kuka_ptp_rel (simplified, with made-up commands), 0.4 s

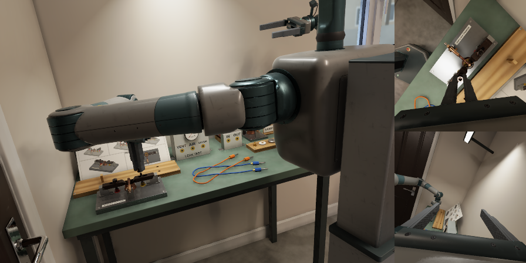R joints 59 40 6 110 -71 82 -24, 550 -245 562, 34 94 -7, 91 -30 28, 128. L joints 85 66 -89 106 -93 87 168, 558 425 101, 0 0 -100, 79 61 0, 17. Torso joints 734. Base. Camera -408 618 546, 85 -41 -32, -46 -88 -10

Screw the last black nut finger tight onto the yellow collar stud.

R: PTP_REL {A1 -1.10, A2 -0.09, A3 0.44, A4 0.46, A5 -0.03, A6 -0.11, A7 -0.45}
L: PTP_REL {A1 -1.37, A2 -0.22, A3 -0.91, A4 -0.22, A5 -1.05, A6 -1.87, A7 -3.77}
L: GRIP(0.0)
SET_torso({t1 6.5})
